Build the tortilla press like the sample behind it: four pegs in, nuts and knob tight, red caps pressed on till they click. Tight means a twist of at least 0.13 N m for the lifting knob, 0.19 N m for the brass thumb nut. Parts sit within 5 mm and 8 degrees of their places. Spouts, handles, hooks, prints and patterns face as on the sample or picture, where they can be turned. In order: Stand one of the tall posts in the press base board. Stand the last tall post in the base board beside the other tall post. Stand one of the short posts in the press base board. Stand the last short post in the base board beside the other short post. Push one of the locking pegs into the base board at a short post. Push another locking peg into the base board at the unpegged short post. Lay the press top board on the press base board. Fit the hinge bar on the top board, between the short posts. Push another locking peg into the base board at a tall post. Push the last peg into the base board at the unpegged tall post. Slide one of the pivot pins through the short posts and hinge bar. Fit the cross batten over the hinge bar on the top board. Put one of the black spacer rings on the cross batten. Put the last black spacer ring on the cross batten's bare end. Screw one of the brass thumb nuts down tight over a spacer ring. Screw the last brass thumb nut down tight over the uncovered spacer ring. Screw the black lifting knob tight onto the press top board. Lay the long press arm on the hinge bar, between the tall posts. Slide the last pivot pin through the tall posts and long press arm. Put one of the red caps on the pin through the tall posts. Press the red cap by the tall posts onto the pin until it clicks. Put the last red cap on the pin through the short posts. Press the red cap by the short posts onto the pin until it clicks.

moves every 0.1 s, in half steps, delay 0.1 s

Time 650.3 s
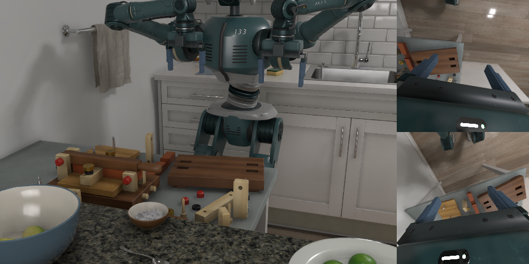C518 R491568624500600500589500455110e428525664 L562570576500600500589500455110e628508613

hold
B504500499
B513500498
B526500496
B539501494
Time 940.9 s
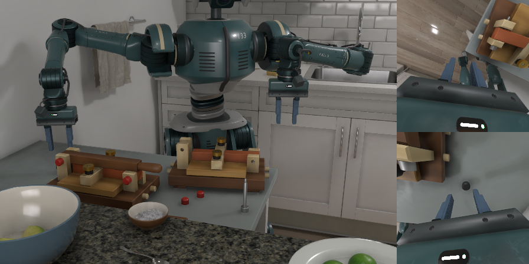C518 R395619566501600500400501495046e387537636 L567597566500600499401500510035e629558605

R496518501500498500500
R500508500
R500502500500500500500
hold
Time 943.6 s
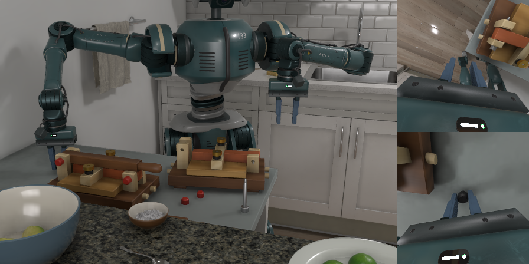C518 R394633565501600500400501494024e387539630 L567597566500600499401500510035e629558605

R510414500500484500500e504486538
R518398501500468500500e506484536
R531400501501446502500e504492528
R542410502501428502500
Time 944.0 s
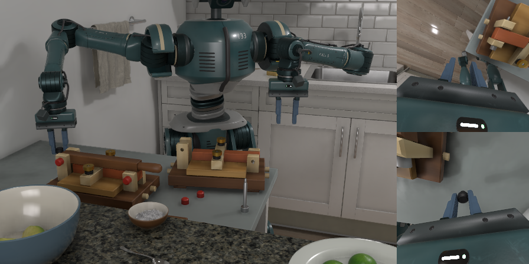C518 R396617565500600499401500483024e388537636 L567597566500600499401500510035e629558605

R551428503500418500500
R554442503502414499500
R560454501502412499500e497510490
R562462502500412500500e496516482
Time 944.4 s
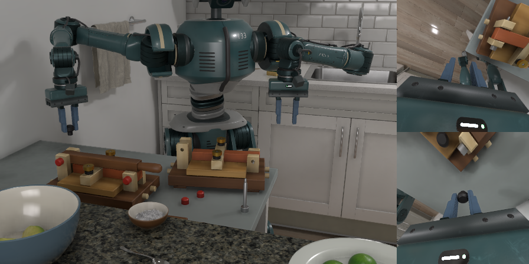C518 R407600566500600500432500427024e388537638 L567597566500600499401500510035e629558605

R565470502500412500500e495514478
R567474504502412499500e495514471
R569478504502412499500e496516462
R571482503500412500500e495520458
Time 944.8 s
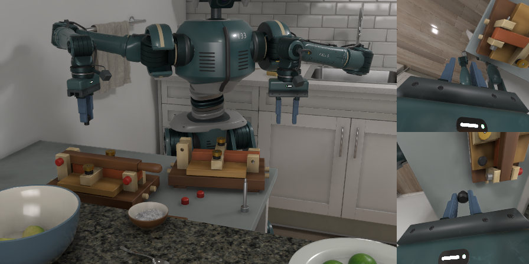C518 R419594567500600500482500402024e387539635 L567597566500600499401500510035e629558605

R572488501500412500500
R572490501500412500500
R572492504502414499500
R572494504502414499500
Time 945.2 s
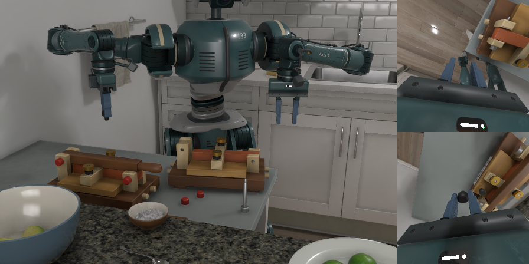C518 R435591567499600499545500411024e386543624 L567597566500600499401500510035e629558605

R574498503502412499500
R574500503500412500500
R574502503500412500500
R574502503500412500500
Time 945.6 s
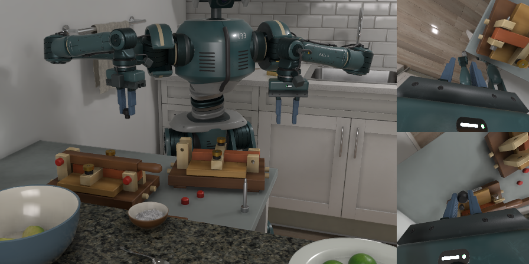C518 R450590568500600499590500455024e388548608 L567597566500600499401500510035e629558605

R574504503500412500500
R572506504500414500500
R571508503502414499500e550526418
R571510503502414499500e558522421
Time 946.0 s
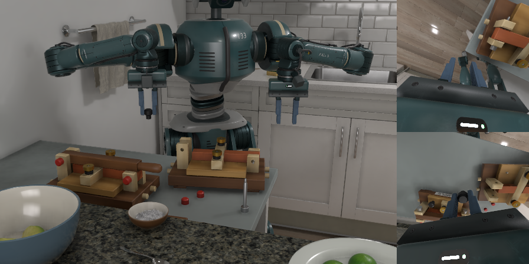C518 R466591568499600499598501518024e396555589 L567597566500600499401500510035e629558605

R574512503500412500500e562522423
R574514503500412500500e568516428
R572520504500412500500e570508437
R574526503500414500500e565502444
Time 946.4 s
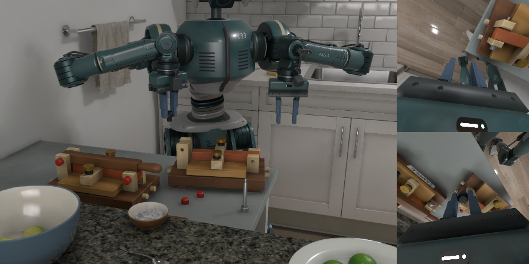C518 R481593569499600500568501574024e409560573 L567597566500600499401500510035e629558605

R579540504500420500500e575506446
R582554504500430500500e577520452
R568566502502452499500
R545568502500476497500
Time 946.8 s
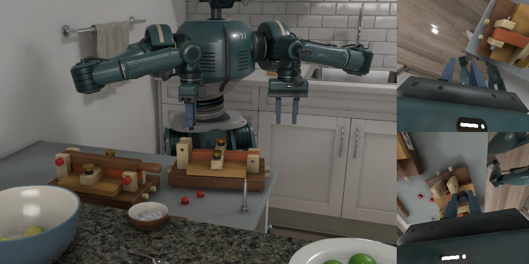C518 R498601570499600499516501599024e425562561 L567597566500600499401500510035e629558605

R522556503499492498500
R508536501
R502518499
R500508500
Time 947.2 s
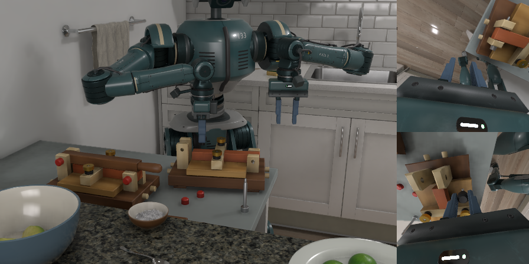C518 R504613570499600499505501600024e430568559 L567597566500600499401500510035e629558605

hold
hold
hold
R499502498502500499500
R499504498
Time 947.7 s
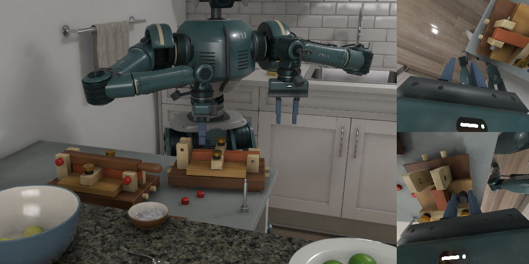C518 R504614570499600499505501600024e430569559 L567597566500600499401500510035e629558605

R499506498
R500508500
R498512501
R498512501
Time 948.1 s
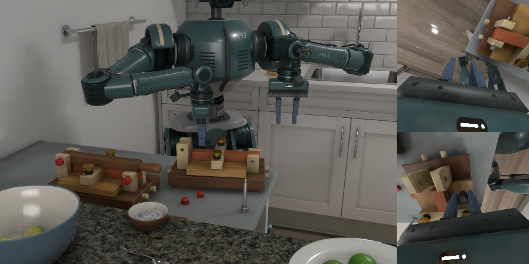C518 R504615570500600500505500600024e430569560 L567597566500600499401500510035e629558605

R500508500
hold
hold
hold
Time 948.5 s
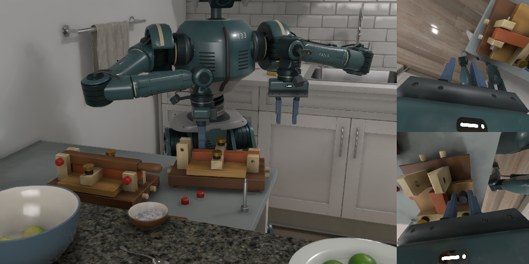C518 R504617570500600500505500600024e429570560 L567597566500600499401500510035e629558605

hold
R500502500500536500505
R500502500500576500500
R500504500500602500500
R500504500500614500500
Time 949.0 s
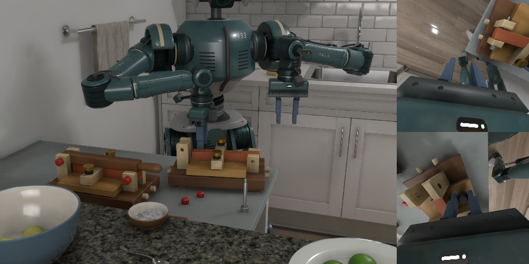C518 R504617570500600500539500592024e429571561 L567597566500600499401500510035e629558605

R500502500502620499500
R500502500502622499500
R500504500500622500500
R500504500500622500500
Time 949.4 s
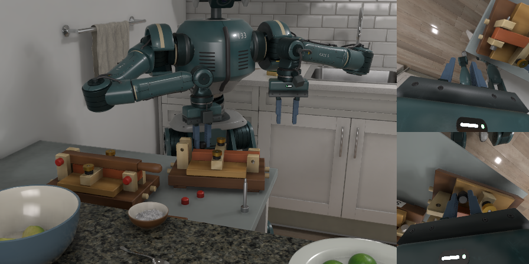C518 R504618570500600500595500530024e430574561 L567597566500600499401500510035e629558605

R499504498500622500500
R499504498500622500500
R499504498500622500500e498502501
R499504498500622500500e496490498
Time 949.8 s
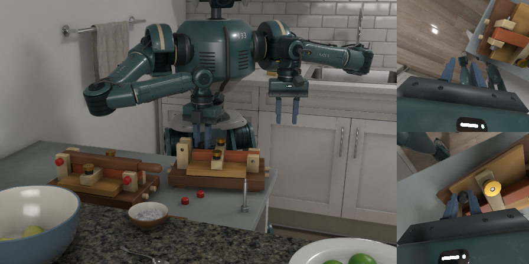C518 R504618570500600500584500445024e430577562 L567597566500600499401500510035e629558605

R497504500500622500500
R497504500500622500500
R498504501500622500500e498504501
R498506501501622502500e498490497
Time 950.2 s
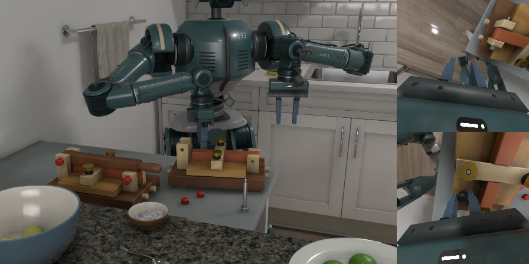C518 R504618570500600500511500401024e430577562 L567597566500600499401500510035e629558605

R498506501501622502500
R498506501500622500500
R497506502500622500500e500506503
R498506504503622500500e499494498
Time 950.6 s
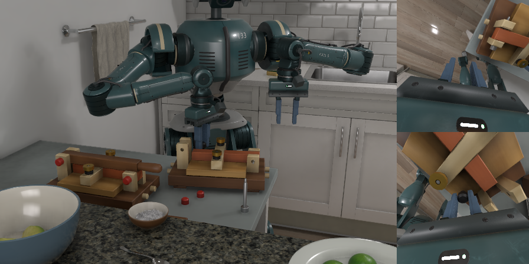C518 R504618569500600499423500437024e430577562 L567598566500600499401500510035e629558605

R498506504503622500500
R500506503501620502500
R500506503503620500500e500506503
R500506503502622499500e497490500
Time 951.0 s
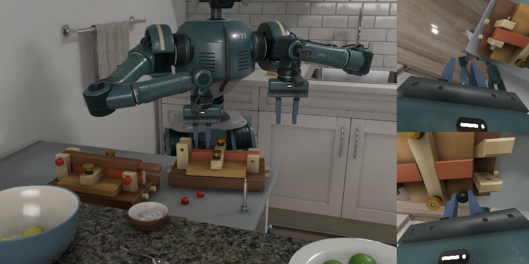C518 R504618569500600500400500508024e430577562 L567597566500600499401500510035e629558605

R500508503501622502500
R500508503503618500500
R501508502502598499500
R501508502500572500500
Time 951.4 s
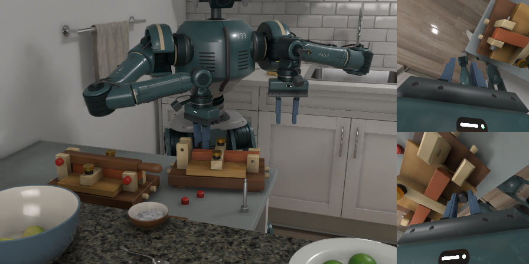C518 R504618569500600500441500581024e430577563 L566597566500600499401500510035e629558605

R501508502502538499500
R501508502502514499500
hold
hold
